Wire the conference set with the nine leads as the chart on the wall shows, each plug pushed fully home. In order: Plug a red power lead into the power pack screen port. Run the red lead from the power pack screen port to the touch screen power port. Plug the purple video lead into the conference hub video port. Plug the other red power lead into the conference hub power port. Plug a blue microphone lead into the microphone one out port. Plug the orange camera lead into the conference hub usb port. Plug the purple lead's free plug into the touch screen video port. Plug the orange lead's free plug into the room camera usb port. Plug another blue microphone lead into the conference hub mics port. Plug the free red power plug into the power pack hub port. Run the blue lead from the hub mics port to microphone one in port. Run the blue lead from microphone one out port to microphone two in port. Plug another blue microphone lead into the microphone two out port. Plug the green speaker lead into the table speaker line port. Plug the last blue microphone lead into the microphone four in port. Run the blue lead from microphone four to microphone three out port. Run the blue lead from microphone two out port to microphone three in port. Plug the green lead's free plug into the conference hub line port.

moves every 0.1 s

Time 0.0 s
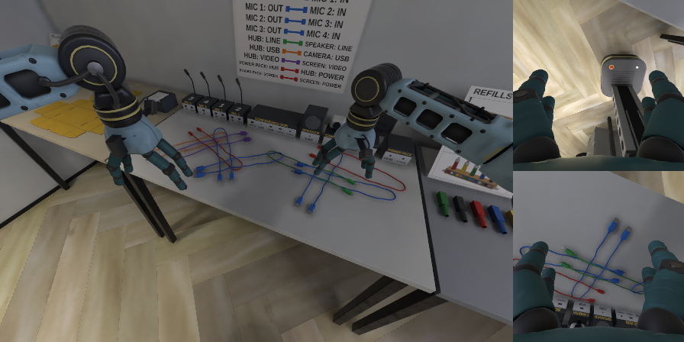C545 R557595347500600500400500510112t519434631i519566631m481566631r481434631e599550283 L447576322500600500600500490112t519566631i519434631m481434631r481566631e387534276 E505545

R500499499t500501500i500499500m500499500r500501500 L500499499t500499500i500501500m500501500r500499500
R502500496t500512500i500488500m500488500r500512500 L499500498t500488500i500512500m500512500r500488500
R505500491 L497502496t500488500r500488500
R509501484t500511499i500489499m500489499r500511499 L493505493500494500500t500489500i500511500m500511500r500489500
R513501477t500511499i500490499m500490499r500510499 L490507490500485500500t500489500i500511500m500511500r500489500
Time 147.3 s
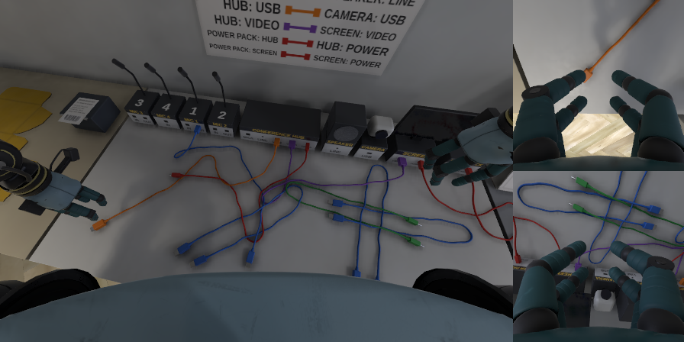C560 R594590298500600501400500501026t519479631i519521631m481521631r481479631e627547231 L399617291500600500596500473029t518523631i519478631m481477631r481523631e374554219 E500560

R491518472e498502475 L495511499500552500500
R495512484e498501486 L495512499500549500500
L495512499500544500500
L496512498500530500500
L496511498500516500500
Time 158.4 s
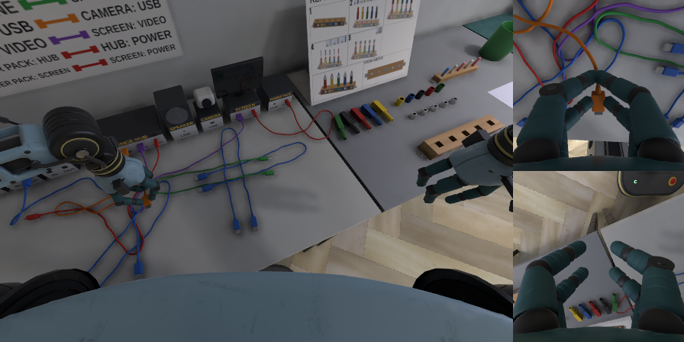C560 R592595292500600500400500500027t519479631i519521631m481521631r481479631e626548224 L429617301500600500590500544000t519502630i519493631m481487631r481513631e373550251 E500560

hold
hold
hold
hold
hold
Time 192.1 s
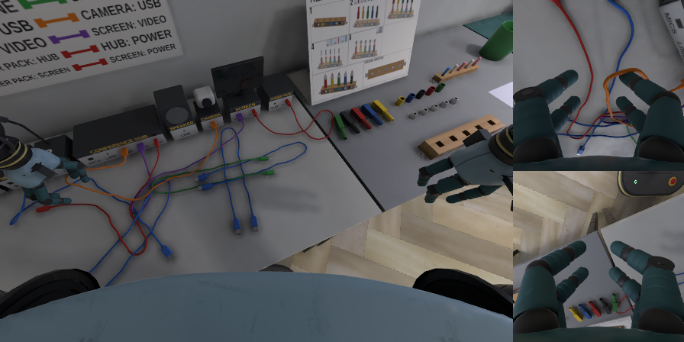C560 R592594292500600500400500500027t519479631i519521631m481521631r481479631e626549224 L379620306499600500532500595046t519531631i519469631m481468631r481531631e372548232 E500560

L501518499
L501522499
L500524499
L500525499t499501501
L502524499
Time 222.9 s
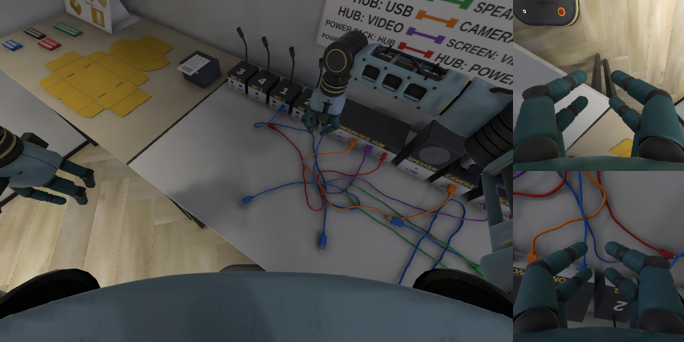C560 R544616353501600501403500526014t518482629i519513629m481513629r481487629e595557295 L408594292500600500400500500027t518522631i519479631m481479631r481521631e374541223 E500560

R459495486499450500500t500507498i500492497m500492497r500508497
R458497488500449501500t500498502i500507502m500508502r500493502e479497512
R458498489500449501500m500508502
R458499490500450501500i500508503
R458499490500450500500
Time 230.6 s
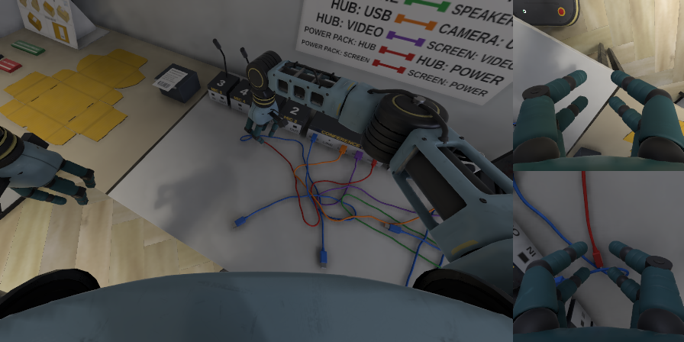C560 R505630358500600499425500434023t518480631i519520631m481519631r481481631e558563304 L408594292500600500400500500027t518522631i519479631m481479631r481521631e374541223 E500560

R502528497501491501500
R502522498
R501514498t500504500i500495500m500495500r500505500
R501506499500499500500
Rt500504500i500495500m500495500r500505500
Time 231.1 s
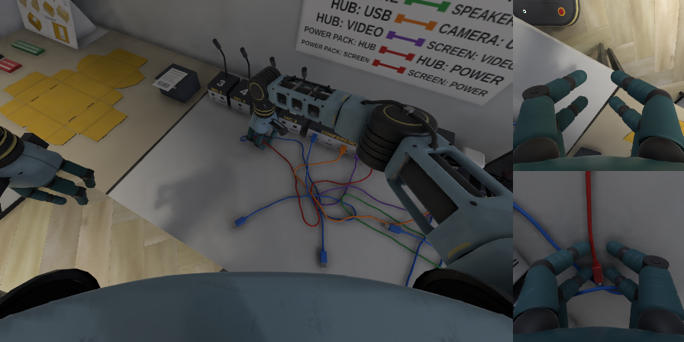C560 R505638358500600500429500429016t518483631i519516631m481515631r481485631e557567303 L408594292500600500400500500027t518522631i519479631m481479631r481521631e374541223 E500560

Rt500504500i500495500m500495500r500505500
Rt500504500i500495500m500495500r500505500
Rt500504500i500495500m500495500r500506500
Rt500504501i500495500m500500499r500500499
Rt500504500i500495500m500500499r500500499
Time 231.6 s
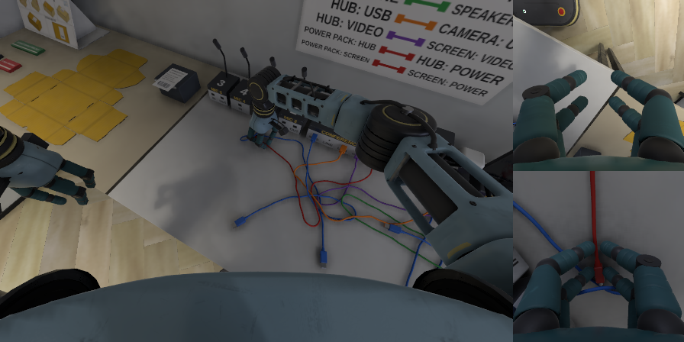C560 R505638358500600500429500429003t518489631i519509631m481513632r481487632e557567303 L408594292500600500400500500027t518522631i519479631m481479631r481521631e374541223 E500560

Rt500505500i500495500
Rt500506500i500495500
Rt500505500i500495500
Rt500506499i500493499
Rt500504498i500496498m500498499r500502499
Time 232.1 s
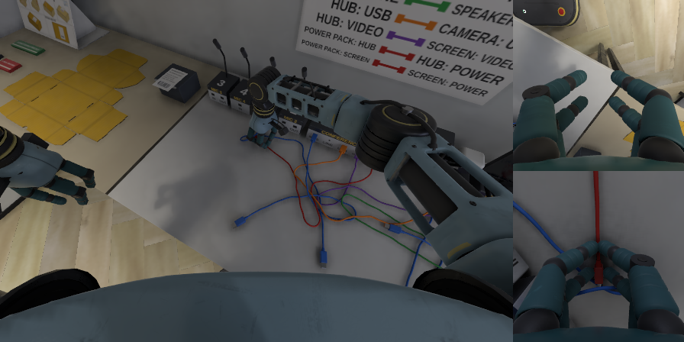C560 R505638358500600500429500429000t518493632i519506633m481514631r481487631e557567303 L408594292500600500400500500027t518522631i519479631m481479631r481521631e374541223 E500560

Rt500516491i500477486m500479490r500521490
Rt500527482i500462470m500463476r500537475
R503498496t500533475i500454456m500456463r500544463
R504495493
R506490490
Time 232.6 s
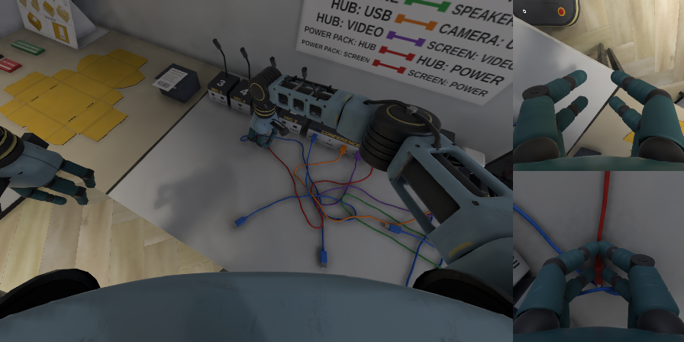C560 R506637357500600500429500429000t518495631i519505632m481510630r481489630e558567303 L408594292500600500400500500027t518522631i519479631m481479631r481521631e374541223 E500560

R507486488i500456457
R507481489
R506478491
R503479494
R502484496
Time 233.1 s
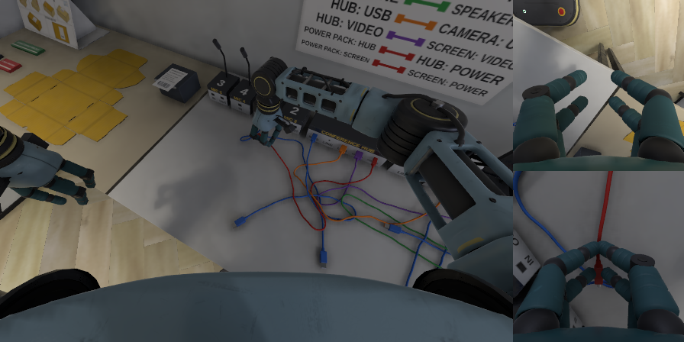C560 R508629353500600500429500429000t518495631i519505632m481510630r481489630e565564304 L408594292500600500400500500027t518522631i519479631m481479631r481521631e374541223 E500560

R501490498
hold
hold
hold
hold
R503489498500502500500e503492501
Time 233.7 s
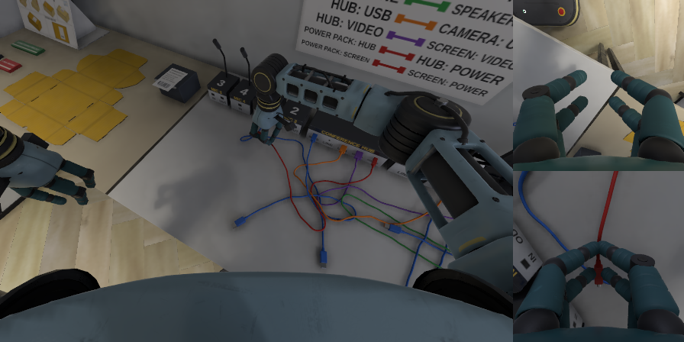C560 R508628353500600500429500429000t518495631i519505632m481510630r481489630e566563304 L408594292500600500400500500027t518522631i519479631m481479631r481521631e374541223 E500560

R508479495500504500500
R522472489500507500500
R532471480500509500500
R523472464500511500500
R505471451500512500500
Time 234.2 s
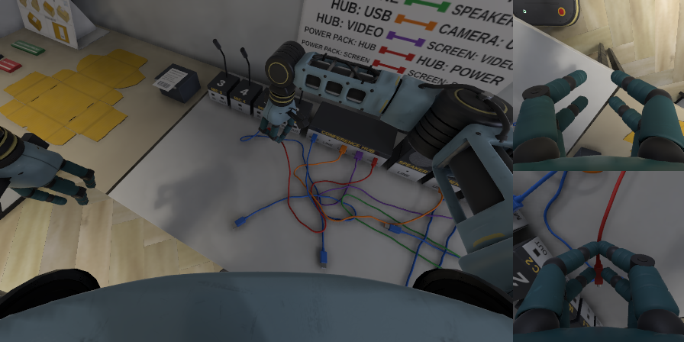C560 R515617347500600501422500437000t518495631i519505632m481510630r481489630e578559302 L408594292500600500400500500027t518522631i519479631m481479631r481521631e374541223 E500560

R495466442499513500500e522489494
R499459441499513500500e521484494
R518455445499513500500
R538456451498513500500
R556461459498513500500
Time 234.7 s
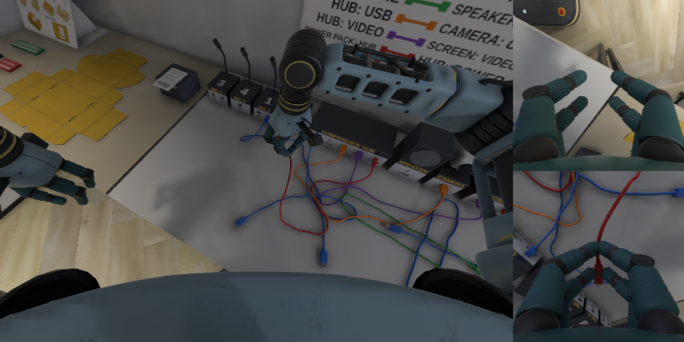C560 R519600324499600502412500453000t518496630i519505632m481510630r481489630e592553297 L408594292500600500400500500027t518522631i519479631m481479631r481521631e374541223 E500560

R567469466498513499500
R574479473498513499500
R577488479498513499500
R580495484498513499500
R582500488499513499500
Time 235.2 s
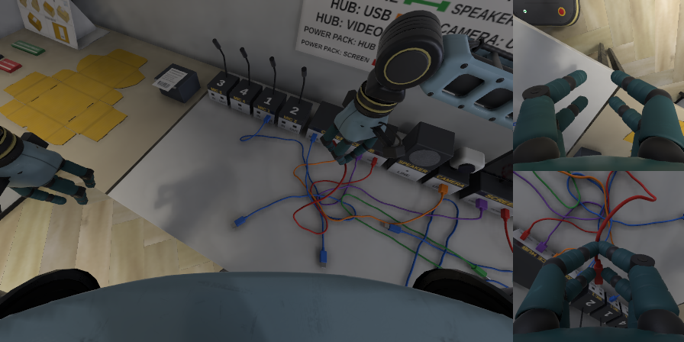C560 R549592313499600501404499471000t518496630i519505632m481510630r481489630e616550276 L408594292500600500400500500027t518522631i519479631m481479631r481521631e374541223 E500560

R582503489499513499500
R582505488499513499500
R581507485499514499500
R580510482499514499500
R579514478500513499500
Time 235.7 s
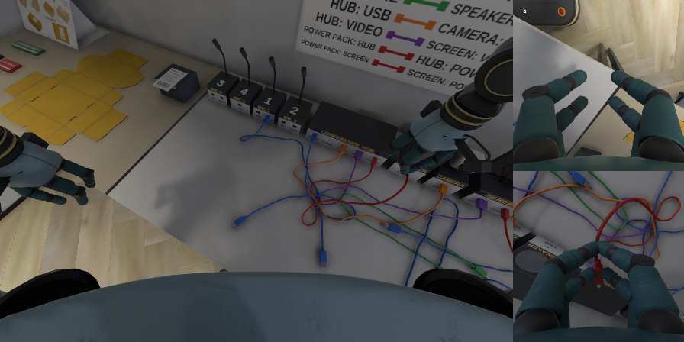C560 R584594308499600500400499490000t518496630i519505632m481510630r481489630e627548245 L408594292500600500400500500027t518522631i519479631m481479631r481521631e373541223 E500560

R577517475500513499500e501495437
R576520472500513499500e495495443
R574522471500513499500e492495451
R574523469500513499500e491495458
R574522469500513498500
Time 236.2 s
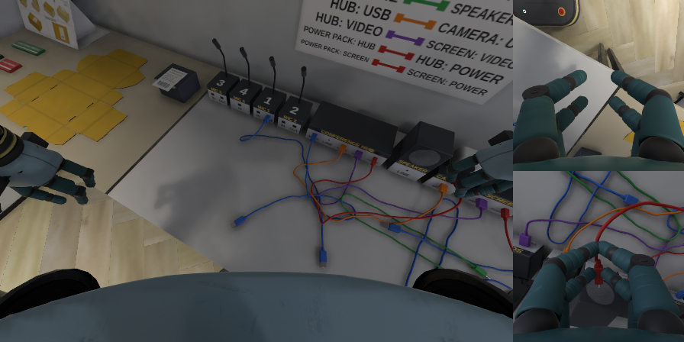C560 R616603297499600500400499509000t518496630i519505632m481510630r481489630e625545221 L408594292500600500400500500027t518522631i519479631m481479631r481521631e373541224 E500560

R574521468500513498500
R574521467500513498500
R574519467500514499500
R575517466500514499500e497501492
R575514466500513499500e500505499
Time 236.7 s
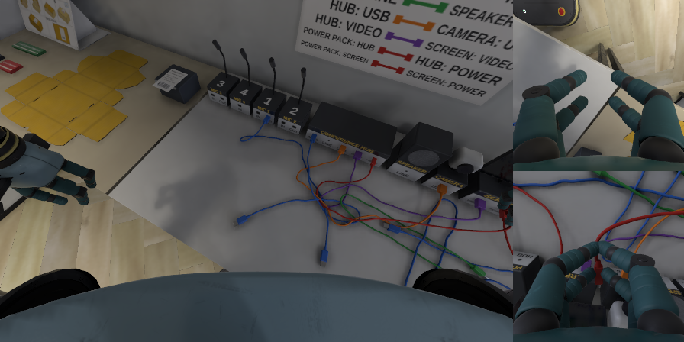C560 R647612284499600501404498529000t518496630i519505632m481510630r481489630e622544212 L408595292500600500400500500027t518522631i519479631m481479631r481521631e373541224 E500560

R575512466499513498500
R575513469500513498500
R573518474500513498500
R557529488500510498500
R538538501499506498500
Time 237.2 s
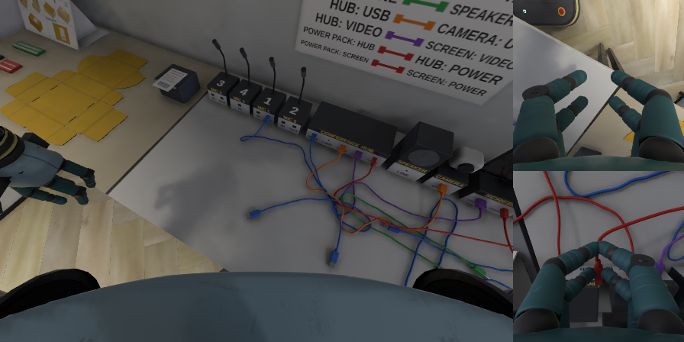C560 R677619272498600501411498546000t518496630i519505632m481510630r481489630e625547220 L408594292500600500400500500027t518522631i519479631m481479631r481521631e373541224 E500560

R519539507499503498500
R509533505
R504520501
R501509499
R500502499
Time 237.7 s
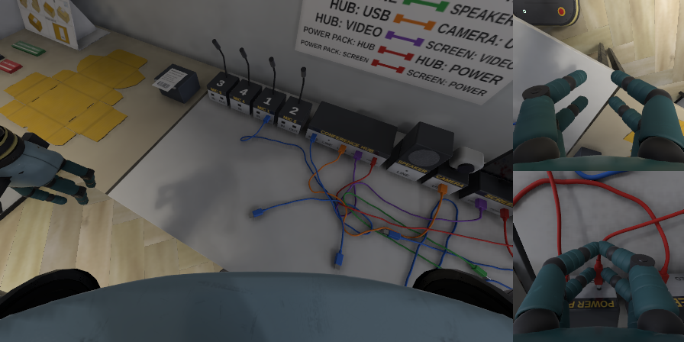C560 R682632274499600500413499548000t518496630i519505632m481510630r481489630e627550230 L408594292500600500400500500027t518522631i519479631m481479631r481521631e373541224 E500560

hold
R500499499500500499500
hold
hold
hold
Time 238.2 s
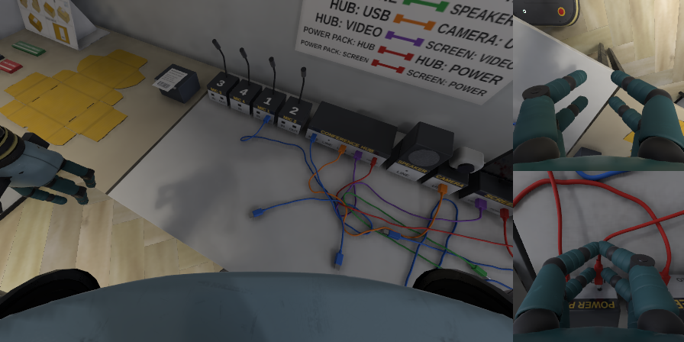C560 R682632274500600500413500548000t518496630i519505632m481510630r481489630e627550229 L408594292500600500400500500027t518522631i519479631m481479631r481521631e373541224 E500560

hold
hold
hold
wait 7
R499499500499499501500
R499498500499498501500
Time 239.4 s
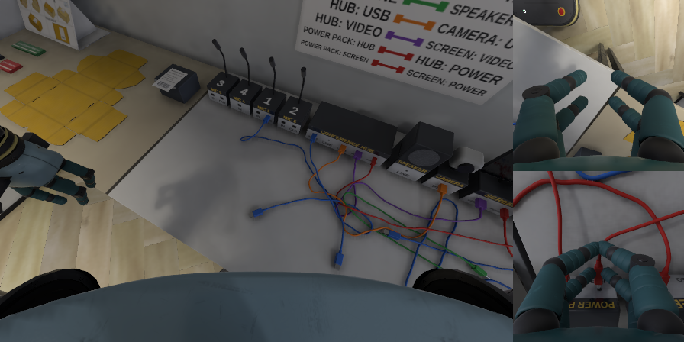C560 R682632274499600499412500548000t518496630i519505632m481510630r481489630e627550230 L408594292500600500400500500027t518522631i519479631m481479631r481521631e373541224 E500560

hold
R500498501499499500500
R501499503
R502499505
R503499506
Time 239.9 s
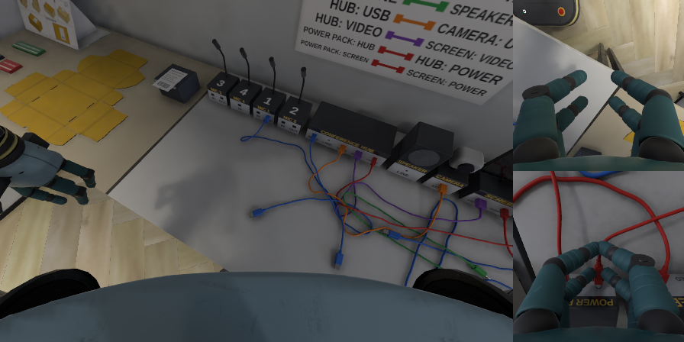C560 R683632275499600498412500547000t518496630i519505632m481510630r481489630e627550232 L408594292500600500400500500027t518522631i519479631m481479631r481521631e373541224 E500560

R503499507
R503499507
R504500509r500543463
R504500510
R504500509
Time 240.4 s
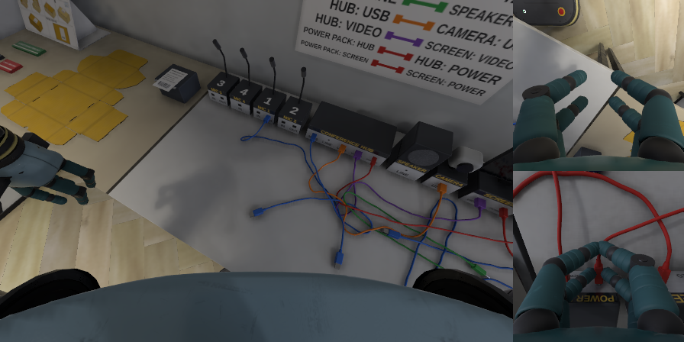C560 R684631277499600498412500547000t518496630i519505632m481510630r481490630e628551236 L408594292500600500400500500027t518522631i519479631m481479631r481521631e374542225 E500560

hold
hold
R502501505
hold
hold
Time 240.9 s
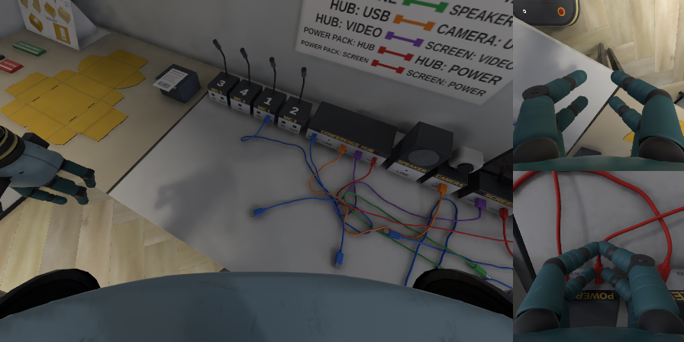C560 R684631278499600498412500547000t518496630i519505632m481510630r481490630e627551237 L408594292500600500400500500027t518522631i519479631m481479631r481521631e374542225 E500560

Rt500525482i500461466m500462471r500538471 L503501503500504500500
R501501504t500507494i500482487m500481489r500520489 L505502505500510500500
Rt500489500i500508498m500503499r500497499 L510503507500520500500
Rt500485502i500515500m500509501r500491501 L514505508500529500500
Ri500517501m500510501r500490501 L518507508500537501500
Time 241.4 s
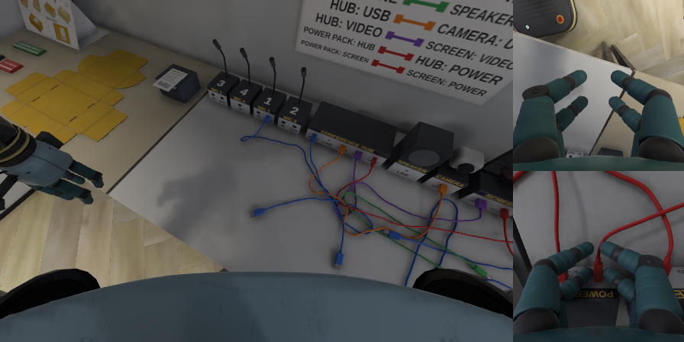C560 R684632278499600498412500547012t518484631i519513630m481516630r481484631e627551236 L411596294500600500403500525027t518522631i519479631m481479631r481521631e373542227 E500560

Ri500515501m500507501r500492501 L520508508500543500500
R498498499i500505500m500503500r500497500 L521508507500546500500
R497496499i500499500r500501500 L521508507500547500500
R495493501m500499500 L522509507500547500500
R494489502r500501500 L523509507500547499500
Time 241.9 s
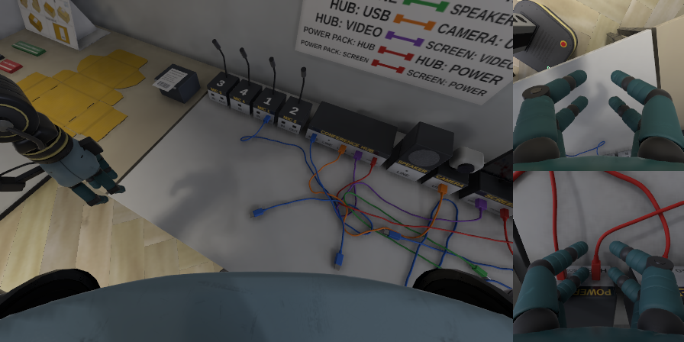C560 R683630278499600498412500547023t518481632i519520631m481520631r481480631e627551235 L420599297499600500441500581027t518522631i519479631m481479631r481521631e371546238 E500560

R490488505 L523509506500547499500
R486489507 L523508505501546499500
R481487507501500500500 L522508504501546500500
R479482504502500499500t500498499i500502500m500502500r500498500 L523508503501546500500
R476472495503500499500 L523508502500546500500
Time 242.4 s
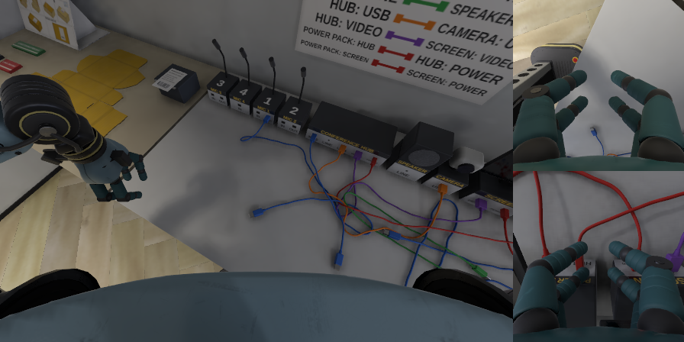C560 R677625281500600499412501547024t518480631i519520631m481520631r481480631e626549229 L431603300499600500507500600027t518522631i519479631m481479631r481521631e372550249 E500560

R474461485e492494458 L524508502500546499500
R463456482501497500500e488494454 L523508501500546499500e506509524
R449458487500493501500 L523509500500546499500e507509523
R435466497500489501500 L523508500501547500500e508509523
R428474506499486501500 L523508500501547499500e509508522
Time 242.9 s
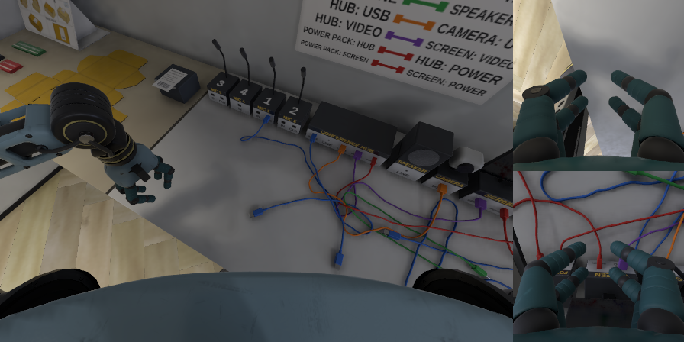C560 R657608277502600501408501539026t518479631i519521631m481521631r481479631e621546211 L441607300499600500570500572027t518522631i519479631m481479631r481521631e376555260 E500560

R424480512499485502500 L523508500500547499500
R423483516499485502500 L523509499500547499500
R423485517500485502500e500501500 L524509499500548500500
R423485517500485502500e503502506 L524509499501548500500
R423485517500485502500e507505515 L524508500500548499500
